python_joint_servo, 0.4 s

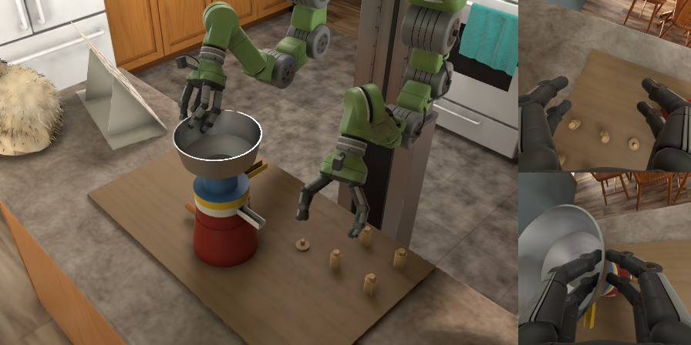R joints -9 -3 74 72 150 122 -113, 612 -57 330, 63 32 -71, 8 -93 -35, 1, tips 18 -8 147, 18 9 146, -18 8 147, -18 -8 148. L joints 12 -19 73 81 136 117 -123, 572 320 247, 60 21 -77, 33 -94 0, 95, tips 19 56 146, 18 -55 147, -18 -56 147, -18 56 146. Torso joints 805. Base. Camera 1249 840 1057, -53 -57 -63, -72 69 -1
right.servo_j([-0.162, -0.059, 1.284, 1.258, 2.623, 2.128, -1.976])
right.gripper.move(0.001)
right.move_thumb(0.018, -0.008, 0.147)
right.move_index(0.018, 0.009, 0.146)
right.move_middle(-0.018, 0.008, 0.147)
right.move_ring(-0.018, -0.008, 0.148)
left.servo_j([0.202, -0.327, 1.266, 1.414, 2.372, 2.042, -2.154])
left.gripper.move(0.095)
left.move_thumb(0.019, 0.056, 0.146)
left.move_index(0.018, -0.055, 0.147)
left.move_middle(-0.018, -0.056, 0.147)
left.move_ring(-0.018, 0.056, 0.146)
torso.move(0.805)
base.move(0.000, 0.000, 0.000)

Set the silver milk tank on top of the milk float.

right.servo_j([-0.162, -0.060, 1.284, 1.258, 2.621, 2.128, -1.978])
right.gripper.move(0.025)
right.move_thumb(0.018, -0.022, 0.146)
right.move_index(0.018, 0.023, 0.147)
right.move_middle(-0.018, 0.023, 0.146)
right.move_ring(-0.018, -0.023, 0.146)
left.gripper.move(0.096)
left.move_index(0.018, -0.056, 0.147)
left.move_middle(-0.018, -0.055, 0.146)
